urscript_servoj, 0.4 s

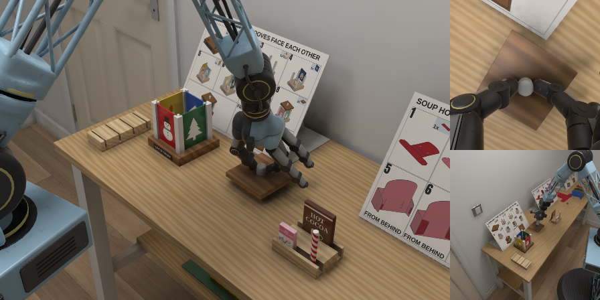R joints 21 34 1 120 32 15 25, 653 -175 61, 26 6 -96, 26 -97 1, 18, tips 0 -21 176, 30 108 170, 0 20 178, -30 108 170. Torso joints 515. Camera -317 -746 875, 68 47 -57, 57 -82 -1
servoj([0.3648, 0.5982, 0.0137, 2.0921, 0.5555, 0.2687, 0.4313])
rq_move(225)
set_thumb([0.000, -0.021, 0.176])
set_index([0.030, 0.108, 0.170])
set_middle([0.000, 0.020, 0.178])
set_ring([-0.030, 0.108, 0.170])
set_torso([0.515])

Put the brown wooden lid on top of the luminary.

servoj([0.3336, 0.5574, -0.0235, 2.0909, 0.5365, 0.3143, 0.4602])
rq_move(250)
set_thumb([0.000, -0.011, 0.172])
set_index([0.030, 0.099, 0.175])
set_middle([0.000, 0.006, 0.172])
set_ring([-0.030, 0.104, 0.173])
